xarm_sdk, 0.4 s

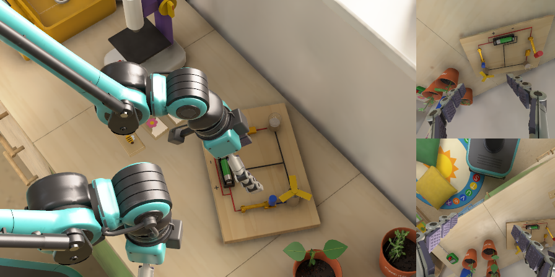R 504 34 881, 0 0 -100, 0 100 0, 116. L 637 277 799, 43 5 -90, -27 96 -8, 95. Camera 638 -338 1936, -6 50 -86, 99 12 -1
right.set_servo_cartesian([503.5, 34.0, 881.5, -179.9, -0.1, -180.0])
right.set_gripper_position(850)
left.set_servo_cartesian([637.2, 277.0, 799.1, -174.9, 24.8, -161.9])
left.set_gripper_position(693)

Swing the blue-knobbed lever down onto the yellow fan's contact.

right.set_servo_cartesian([504.1, 34.1, 881.4, -179.9, -0.1, -180.0])
left.set_servo_cartesian([635.4, 277.2, 804.5, -174.7, 25.2, -161.8])
left.set_gripper_position(847)
